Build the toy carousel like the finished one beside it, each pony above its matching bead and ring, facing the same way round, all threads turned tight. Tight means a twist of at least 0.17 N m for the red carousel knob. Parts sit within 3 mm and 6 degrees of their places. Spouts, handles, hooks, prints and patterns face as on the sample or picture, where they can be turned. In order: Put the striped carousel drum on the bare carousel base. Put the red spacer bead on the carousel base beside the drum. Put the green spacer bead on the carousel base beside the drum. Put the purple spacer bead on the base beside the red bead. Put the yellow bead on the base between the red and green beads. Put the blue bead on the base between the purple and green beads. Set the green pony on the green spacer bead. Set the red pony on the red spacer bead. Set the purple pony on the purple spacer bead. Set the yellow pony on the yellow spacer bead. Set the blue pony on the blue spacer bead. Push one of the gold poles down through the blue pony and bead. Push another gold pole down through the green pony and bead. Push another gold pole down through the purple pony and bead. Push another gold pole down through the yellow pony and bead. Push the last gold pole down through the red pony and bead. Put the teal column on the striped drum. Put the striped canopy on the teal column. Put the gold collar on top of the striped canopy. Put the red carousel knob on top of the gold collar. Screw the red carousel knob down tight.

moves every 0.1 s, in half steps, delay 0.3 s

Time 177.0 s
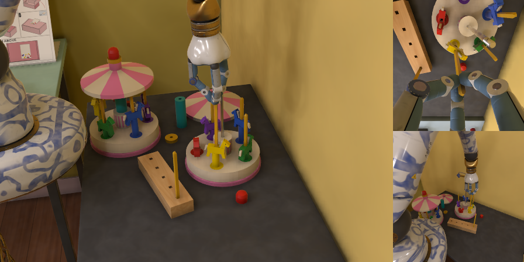C533 R504631488509600498596491472000t500494645i508504647m491503647e435526463

R498536500m513496493
R500542500t500503498
R500538500
R500530502
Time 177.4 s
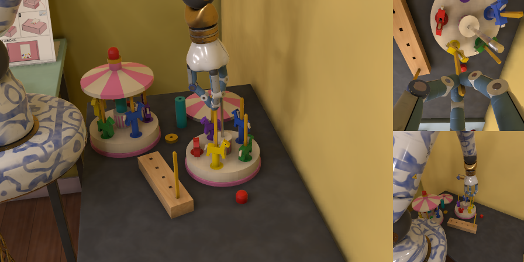C533 R504636487510599497596490473000t500494646i508504647m491503647e438527464

R498522500
R500514498
hold
Rt500502499
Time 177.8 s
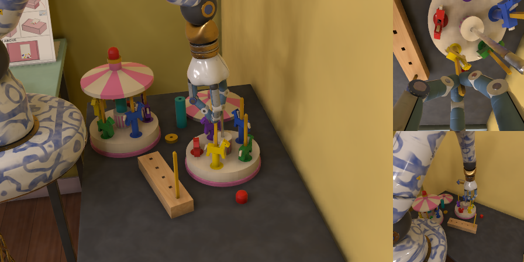C533 R504644488510599497596490473000t500494645i508504647m491503647e441530464

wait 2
Rt500501500i493499497m507498497
R500500500t500501500i499500500m501500500
R502490500500500502500t500499500i501501500m499501500
R504480499501500506500t500498500i501501500m499501500
R504468499505500509500t500497499i502501499m499501499
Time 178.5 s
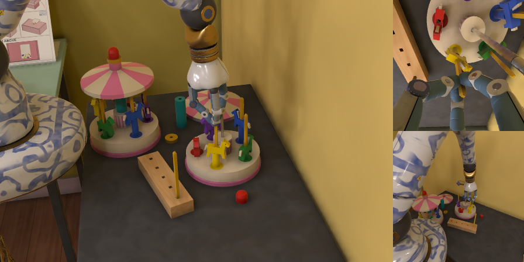C533 R504645487510599497596489473000t500495645i509504647m491503646e441530464

R505464497504500511500t500496500i502501499m498501499
R504466499503498509500t500493501i504503500m496504500
R504474499503500507500i503503500m497503500
R502486500501500504500t500495501m498503500
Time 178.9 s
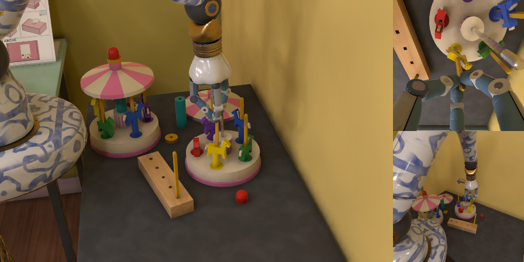C533 R504640487505600499596494472005t500492645i511505647m489504646e441530462

Rt500497501e504504490
Rm500501500
Rt500502500i498499500m502500500
Rt500504500i496498500m504498500
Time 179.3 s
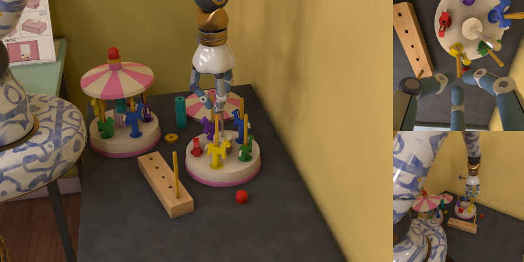C533 R505636487501600500596499473014t500486646i514508647m486507646e441530461

Rt500505500
Rt500504500i496498500m504498500
Rt500504500i496497500m504498500
Rt500504500i496497500m504498500
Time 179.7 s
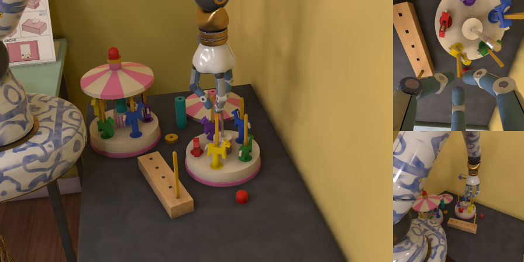C533 R505636487501600500596499473011t500488646i512507647m488507646e441530460

Rt500504500i495497500m504498500
Rt500504500i495498500m504498500
Rt500501500i498499499m501499500
Rt500505498i494496496m505497497
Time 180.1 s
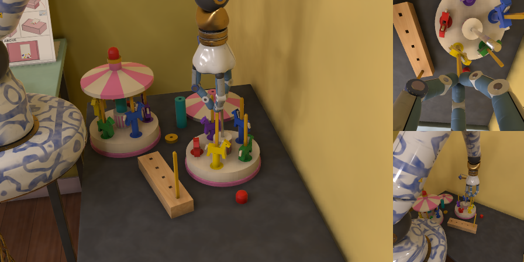C533 R505636487501600500596499473002t500492646i508504647m492505646e441530460

Ri493496496m506496497
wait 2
R502504498
R504508499
R502510500
R498512500
R496512499
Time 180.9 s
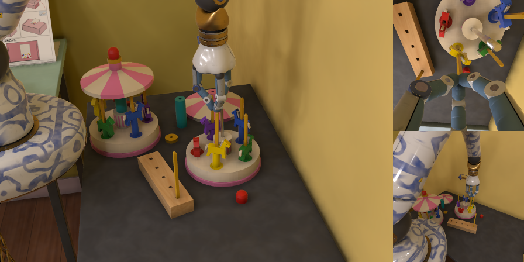C533 R505636487501600500596499473000t500493647i506504648m493504647e442531460

R496514501
R496520501t500507497i492495495m507496496
R498528500500500502500
R498532498
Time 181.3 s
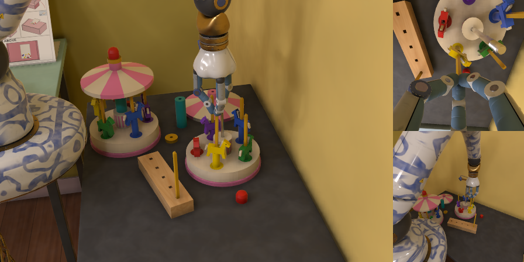C533 R505639487501600500596499473000t500494647i505503647m494503647e442531461

R498534498
R498530500
R500526500
R500520500
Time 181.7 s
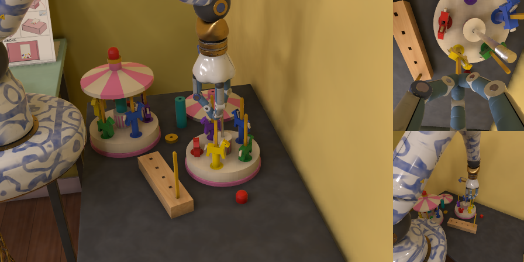C533 R505642487501600500596499473000t500494647i505503646m494503646e444532461

hold
hold
R498502500
R498486500t500504498i494497497m506497497
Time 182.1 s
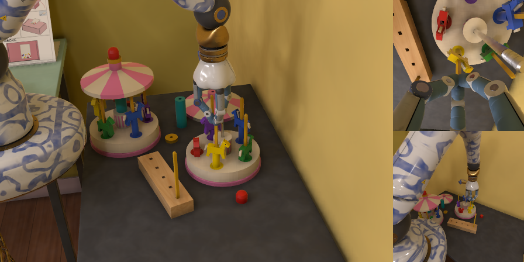C533 R505645487501600500596499473000t500494647i505503646m494503646e445534461

R498464500t500502499i498499499m502499499
R497448495502498500500t500497500i503501500m497501500
R486454486500490500500t500492500i507504500m493504500
R478468474500480500500t500488499i510505499m490506499
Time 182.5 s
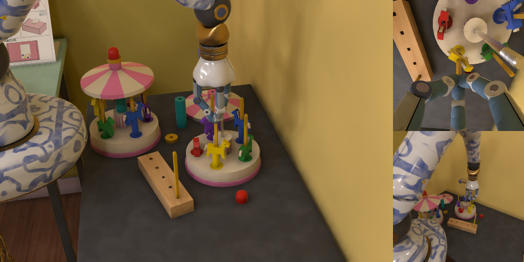C533 R505641487501600500596499473000t500494647i505503647m494503647e443532461

R464488460500470500500i508505500m492505500
R452506446500462502500
R446518436500454502500t500498500
R446524434500452500500
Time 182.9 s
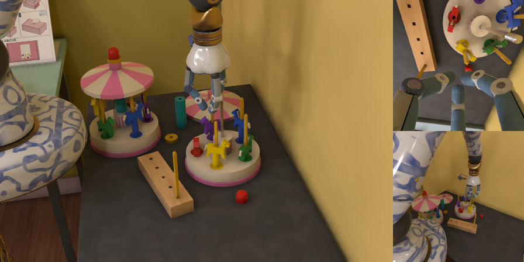C533 R500634481501600500599499487017t500483647i514508646m486508646e435526458

R446524436500454500500i501500500
R449522443500458502500e471494467
R461518455500466502500e478498472
R473512467500476500500e485498481
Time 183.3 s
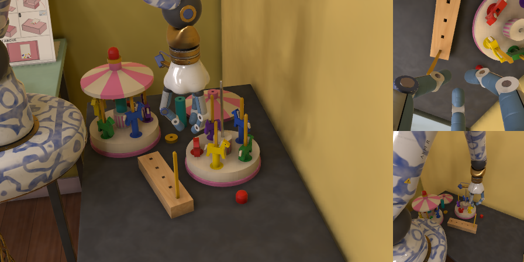C533 R487639467501600500597499523021t500481647i516509647m484509646e427523451

R484506483500488500500e491498490
hold
hold
hold
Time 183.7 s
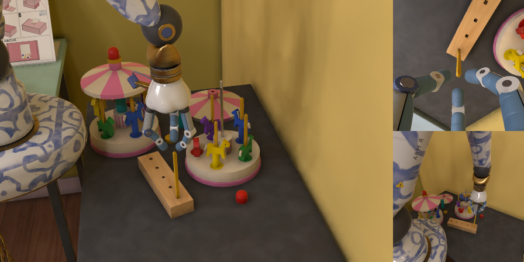C533 R481642460501600501591499541022t500481647i516509647m484509646e423523447

R500504500
R500508500
R500512500498502502500
R500518500
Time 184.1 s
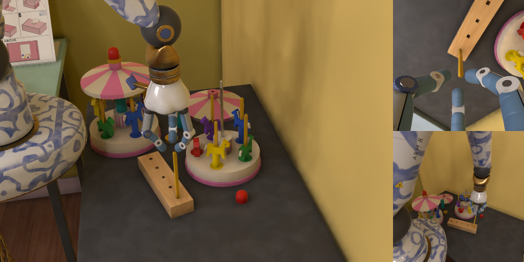C533 R481642460501600500591499541022t500481647i516509647m484509646e424523447

R500530500
R500536500t500503500i498499500m502499500
R500530500t500505500i496498500m504498500
R500518500t500505500i496498500
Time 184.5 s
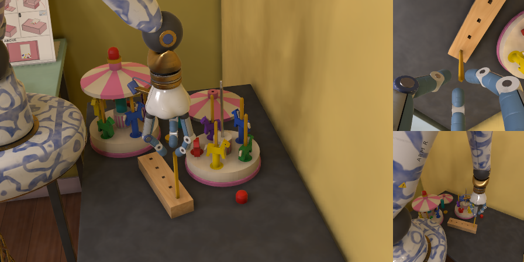C533 R481645460500600499592500540022t500481647i516509647m484509646e426524446

R500508500t500505500i496498500m504498500
Rt500505500i496498500m504498500
R500500500t500505500i496498500m504498500
Rt500505500i495497500m504498500
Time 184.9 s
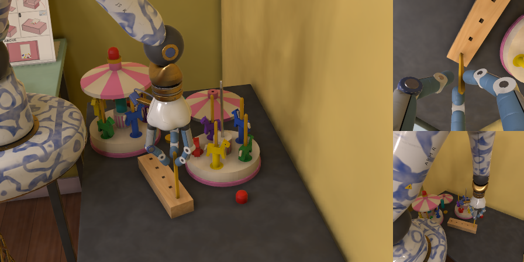C533 R481651460500600499592500540013t500486647i513507647m487507647e430527445

Rt500505500i497499500m505497500
Rt500505500i500500499m500500499
R500498500t500502498i495498497m505498497
R500484500t500504496i490495494m509496494
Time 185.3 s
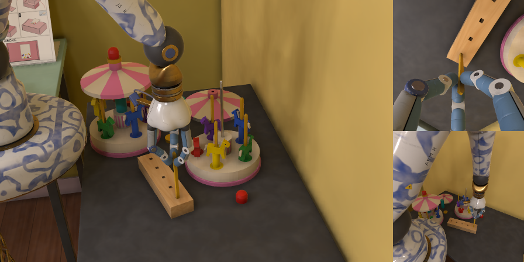C533 R481651460500600499592500540004t500492647i510505647m490505647e430527445

R500466500t500505496i488494494m511494494
R500448502
R501436506500502500500i490496495m510496495
R507436521500506500500
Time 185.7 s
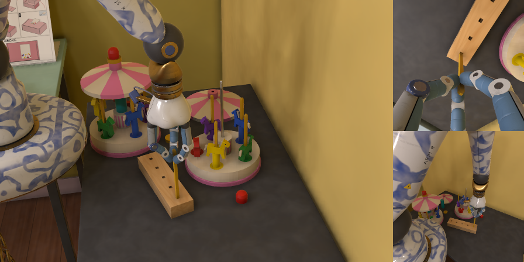C533 R481648460500600499592500540001t500494645i509504646m491504646e428525446

R511442542500510498500
R518454566500516498500
R523464585500522498500
R527474598500526498500e518504527
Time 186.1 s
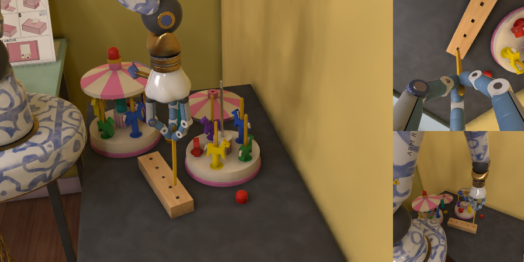C533 R482635463501600499593500537001t500494645i509504646m491503646e422521450

R526478602501526496500e526508527
R525486597501526496500
R522494589501524496500
R519500570502518498500
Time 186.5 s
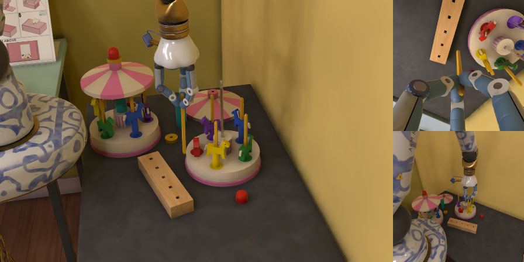C533 R488627485503600499598497518001t500494645i509504646m491503646e424520459

R512504549502512498500
R506504525
R503500507500502498500
R500498500t500504498i489497495m511498495
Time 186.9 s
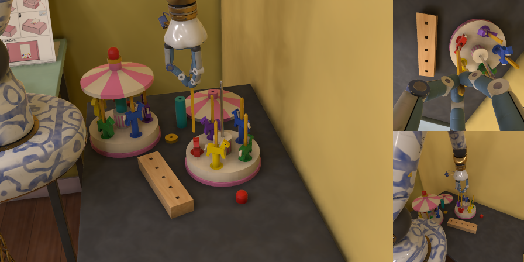C533 R492627501504600499600496504001t500494645i509504646m491503646e430522465

hold
R500502500
R500512498
R500522498502498500500
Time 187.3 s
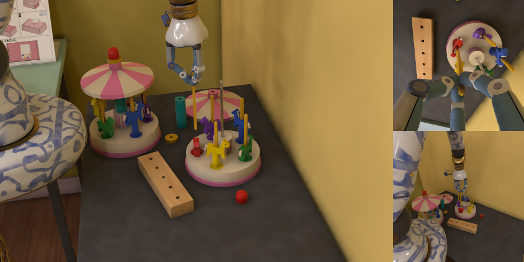C533 R492627502505600499600495503001t500494645i509504646m491504646e430522466

R500528498500496500500
R500532498i489497494
R500530500500498500500
R500526500m511497495
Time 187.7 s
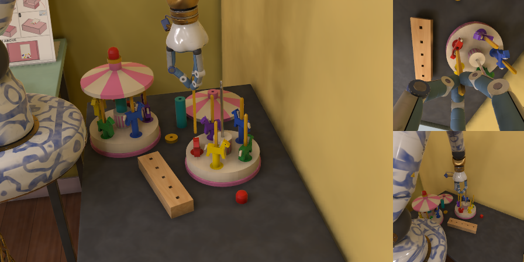C533 R492631502505600499600495504001t500495645i509504646m491504646e433524465

R500520500
R500512500
R500506498
hold
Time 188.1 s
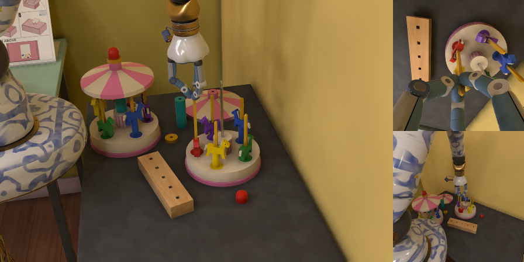C533 R492637502505600499600495505001t500495645i509504646m491504646e436526466

hold
Rt500503498m511497494
R500500500
R500506502
R498516502498500498500
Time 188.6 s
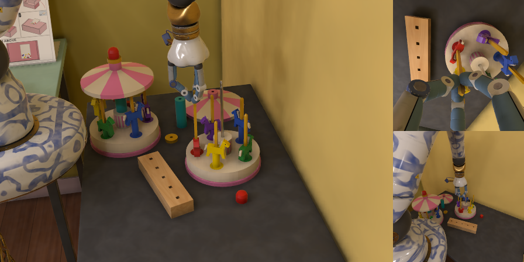C533 R492638502505600499600495505001t500495645i509504646m491504646e436526466

R498526502i488497494
R498530502
R500524500t500503499
R500516500
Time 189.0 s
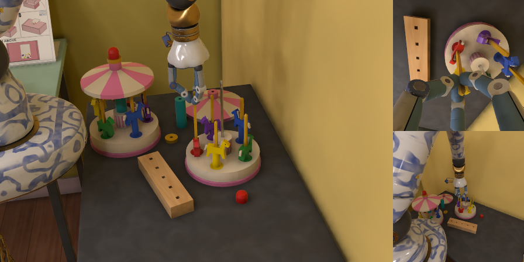C533 R492641502506600498600494505001t500494645i509504646m491504646e438527467

R498510498
R500506498
hold
hold
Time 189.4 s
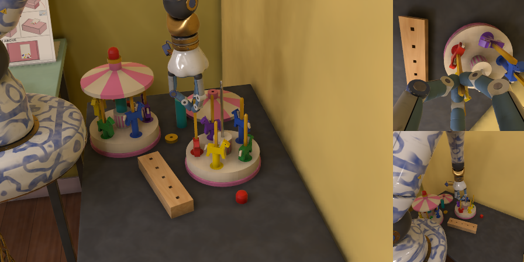C533 R492645502506600498600494505000t500494645i509504646m491504646e440528467

R500502500t500502499i491498496m508498497
R500500500t500501500i497499499m503499499
R502492500t500499500i501500500m499500500
R502480498502500502500t500498500i501501500m499501500
R504470499503500507500i501501499m499501499e495498483
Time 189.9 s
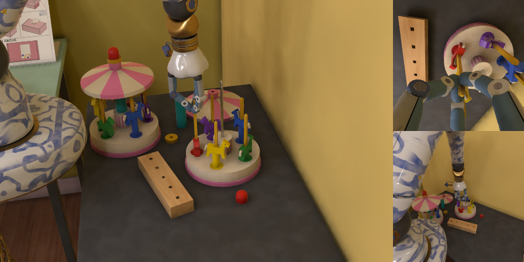C533 R492645502506600498600494505001t500495645i509504646m491504646e440529467

R504466499503500507500t500497500i502502499m499502499e497500483
R504472499501500506500t500493501i504503500m496503500
R504478501501500504500t500493501
R502486500t500494501i502502501m498502501
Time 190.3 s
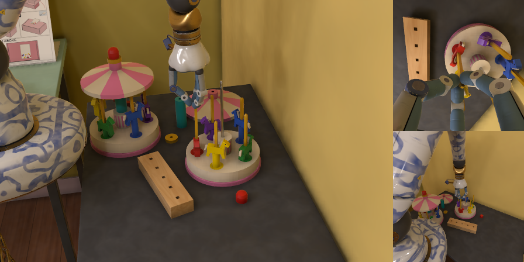C533 R493640502503600500600497505005t500492645i511505646m489505646e439528465

hold
R500500500
Rt500503500i497499500m503499500
Rt500505500i495498500m505498500
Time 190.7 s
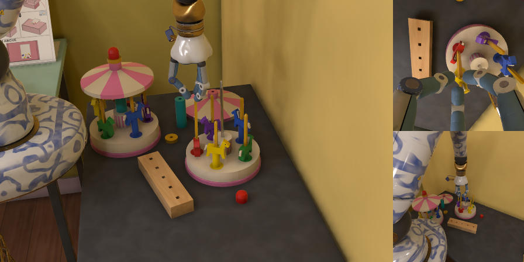C533 R493636502501600500600499505015t500485646i514508647m486507647e438527464

Ri495497500
Rt500505500i495497500m505497500
Rt500505500i495497500m505497500
Rt500505500i495497500m505497500
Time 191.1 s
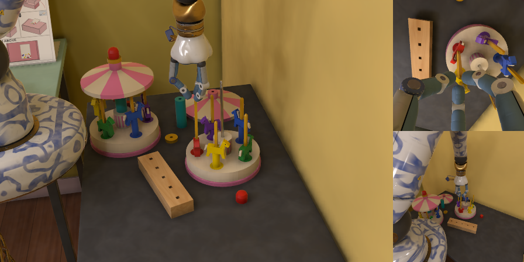C533 R493637502501600500600499505007t500489647i510506647m490506647e438527464

Rt500501500i498499499m502499499
Rt500504498i494496497m506496497
Rt500505497i493496496m507496496
Rt500505498
hold
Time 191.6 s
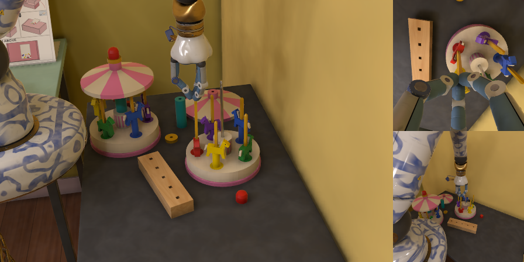C533 R493637502501600500600499505000t500493647i506504647m493504647e438527464

hold
R502504500
R504510501
R502514500
R498514500
R496518501
R496524501t500506497i493496496m507496496
R498530500500500502500
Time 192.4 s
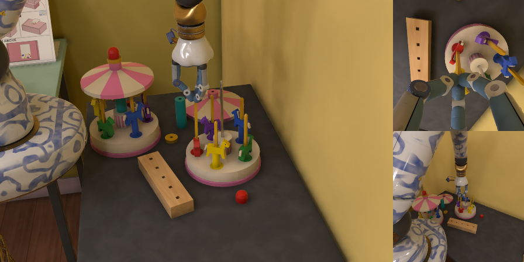C533 R494638502501600500600499505000t500493647i506504647m494504647e439528464

R500532498i492497496
R500530498
R498526500
hold
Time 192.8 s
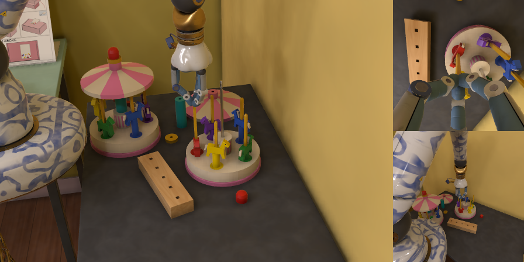C533 R493643502500600500600500505000t500494646i505502646m495503646e442530465

R500516500
hold
hold
R500502498t500503498i494497497m506497497
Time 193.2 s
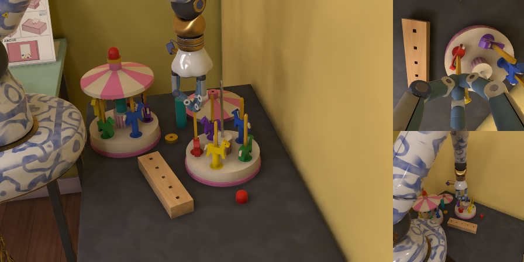C533 R493645502501600500600499505000t500495646i505503646m494503646e443531465

R500484498t500501499i498499499m502499499
R500460500t500500499i501500500m499500500
R500442502t500495500i505502500m495503500
R500446510500506500500t500490500i509505499m491505499
